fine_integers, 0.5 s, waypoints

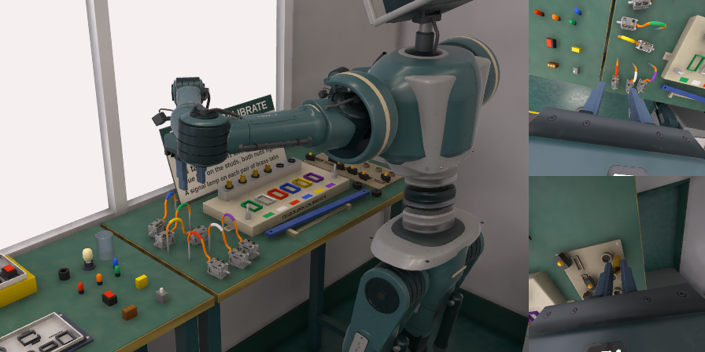R 552 -396 48, 0 0 -100, 0 -100 0, 14. L 370 361 214, 0 1 -100, 1 -100 -1, 42. Base. Camera -692 1211 849, 64 -65 -42, -71 -70 0
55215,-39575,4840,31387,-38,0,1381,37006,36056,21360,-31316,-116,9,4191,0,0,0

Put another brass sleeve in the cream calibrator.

55151,-38770,9238,31388,-32,-5,771,37006,36057,21361,-31316,-118,8,4191,-1,0,0
